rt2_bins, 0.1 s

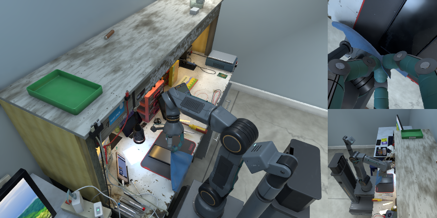R 295 -24 850, -23 28 -93, 0 -96 -29, 0, tips 0 -8 144, 8 3 142, -4 0 142. Camera 93 568 1689, 30 -67 -68, -89 -45 4

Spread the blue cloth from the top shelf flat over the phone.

0 141 120 119 137 129 129 199 128 128 128 128 128 128 128 128 128
